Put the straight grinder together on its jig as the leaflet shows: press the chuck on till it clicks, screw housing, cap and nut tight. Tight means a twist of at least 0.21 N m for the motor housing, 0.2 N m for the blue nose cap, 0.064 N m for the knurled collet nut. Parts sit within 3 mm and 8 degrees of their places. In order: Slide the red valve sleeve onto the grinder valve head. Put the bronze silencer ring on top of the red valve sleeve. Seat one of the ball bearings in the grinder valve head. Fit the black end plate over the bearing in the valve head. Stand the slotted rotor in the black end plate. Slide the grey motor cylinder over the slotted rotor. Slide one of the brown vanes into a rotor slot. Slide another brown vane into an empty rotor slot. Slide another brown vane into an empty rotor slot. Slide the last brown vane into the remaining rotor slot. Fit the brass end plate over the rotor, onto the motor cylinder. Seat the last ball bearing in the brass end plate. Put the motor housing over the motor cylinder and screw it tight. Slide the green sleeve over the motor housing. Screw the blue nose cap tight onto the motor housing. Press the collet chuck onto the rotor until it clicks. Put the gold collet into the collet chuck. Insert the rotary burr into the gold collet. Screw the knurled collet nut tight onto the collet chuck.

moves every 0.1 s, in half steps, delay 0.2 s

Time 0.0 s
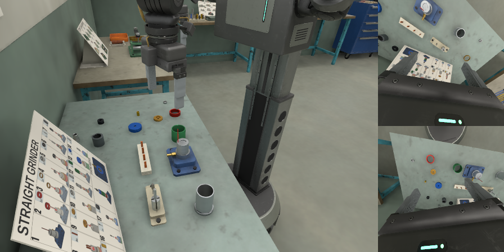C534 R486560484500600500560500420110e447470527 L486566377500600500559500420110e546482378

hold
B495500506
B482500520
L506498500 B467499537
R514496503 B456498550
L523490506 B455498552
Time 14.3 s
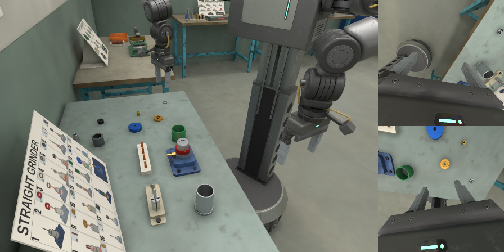C534 R472608494499600499440501580065e444513542 L577610376500600500411500455110e628509370

R498502502502500500500
hold
hold
R502500500
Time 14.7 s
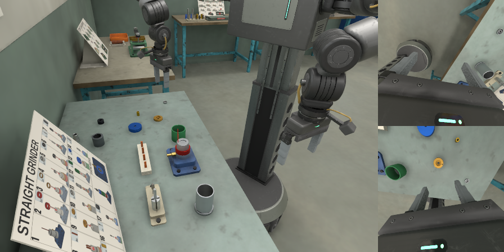C534 R471611497500600500440500580065e444514544 L577610376500600501411500455110e628509370

B507500500
B519500500
B532500504
B543501509
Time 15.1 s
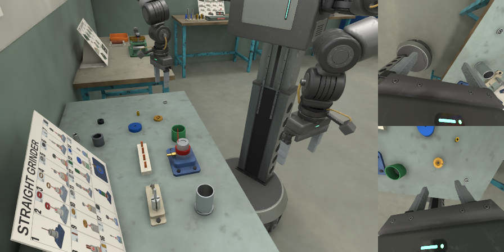C534 R470610498499600500441500581065e442514544 L574610376499600500410499456110e623509367

B551501510
B558502508
B562502507
B564502505
